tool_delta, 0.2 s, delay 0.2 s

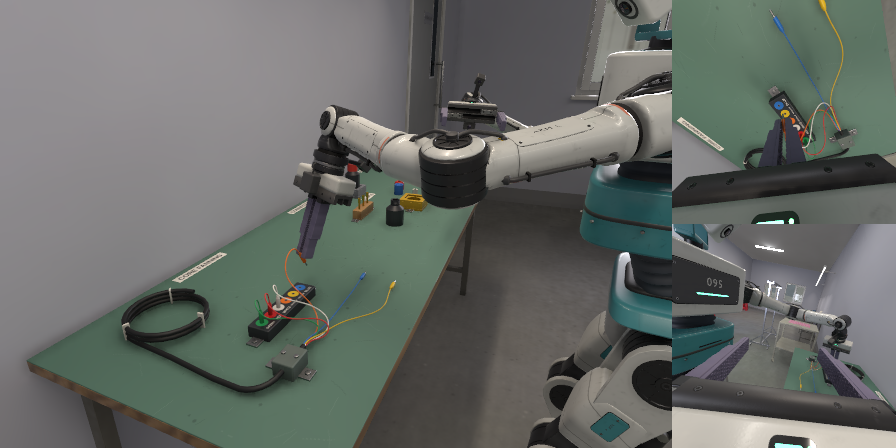R 337 143 1059, -25 7 -97, -97 -7 24, 128. L -68 353 773, -29 95 -12, 63 9 -77, 7. Base. Camera 467, -1 36 93, 100 2 0

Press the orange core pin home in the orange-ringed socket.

R500500500 L475507523499467513493 B500500500
